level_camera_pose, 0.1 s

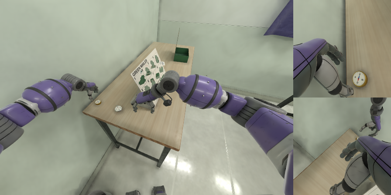R -15 427 309, 0 100 0, -99 0 17, 72, tips 15 3 124, 23 90 126, 6 91 125, -10 40 66. L -372 489 484, -14 99 0, 1 0 -100, 64, tips 15 -7 124, 24 -86 125, 7 -86 125, -10 -40 66. Base. Camera 571, 0 73 69, 100 0 0
R496607327500600500401500517072t500500500i500500500m500500500r500500500 L407622371486599500501500400064t500500500i500500500m500500500r500500500 B500500500

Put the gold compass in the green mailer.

R496607327500600500401500517073 L408631370486599500501500400064
